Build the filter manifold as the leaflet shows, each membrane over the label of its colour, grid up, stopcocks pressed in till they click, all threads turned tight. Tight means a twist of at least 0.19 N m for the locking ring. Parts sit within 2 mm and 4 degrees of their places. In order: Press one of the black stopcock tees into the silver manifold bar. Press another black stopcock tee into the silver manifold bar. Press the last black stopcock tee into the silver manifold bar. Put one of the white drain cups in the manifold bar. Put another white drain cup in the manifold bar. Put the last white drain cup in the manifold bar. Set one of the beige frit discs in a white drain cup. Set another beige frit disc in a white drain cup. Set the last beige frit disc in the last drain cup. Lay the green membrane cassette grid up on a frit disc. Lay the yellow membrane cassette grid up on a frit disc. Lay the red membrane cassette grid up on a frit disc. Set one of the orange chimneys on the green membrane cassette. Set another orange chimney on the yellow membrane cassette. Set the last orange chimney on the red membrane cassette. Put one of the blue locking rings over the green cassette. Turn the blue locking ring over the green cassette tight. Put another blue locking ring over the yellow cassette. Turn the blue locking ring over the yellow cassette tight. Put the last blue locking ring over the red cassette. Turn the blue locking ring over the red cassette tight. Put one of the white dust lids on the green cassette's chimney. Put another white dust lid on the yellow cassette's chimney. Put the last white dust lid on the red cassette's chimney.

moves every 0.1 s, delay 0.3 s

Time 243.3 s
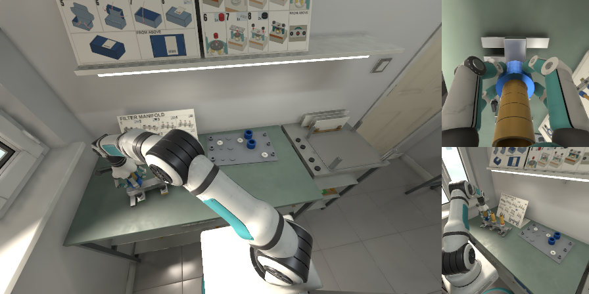C548 R400672351500600500554500584052t500465647i532487647m522525647r480527646l467489646e483568306

Rt500499500i500499500m500501500r499500500l499500500
Ri501500500m500501500r499501500
Rt500500499m500501500r499501500l498500500
Rt500500499i500501499r499502500
Rt500497499i502501499m501503499r498503500l496499500
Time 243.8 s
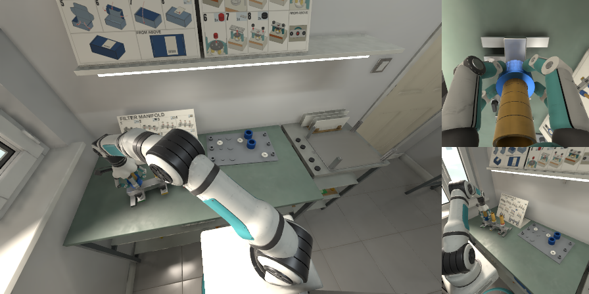C548 R400672351500600500554500584055t500463647i534485648m524526648r479527646l466488646e483568307

Rt500495500i506501499m502507499r497504500l495499500
Ri506502499m501506499
Rt500499500i504502499l499500500
R501496499i500501500m499501500r499501500
R501487499r500501500
